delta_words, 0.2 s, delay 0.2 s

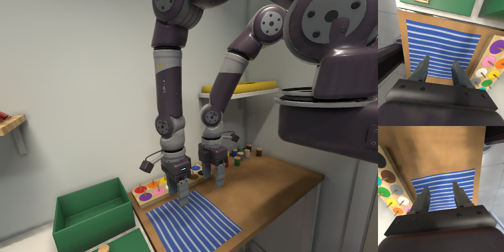R 62 330 532, 0 100 1, 55 1 -84, 56. L -54 331 454, 1 100 0, -54 1 84, 56. Base. Camera 1246, -2 25 97, 100 7 0

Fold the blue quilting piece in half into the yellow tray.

R left 27 down 61 near 18 tipleft 1 L left 25 down 61 near 15 tipleft 1 B500500500
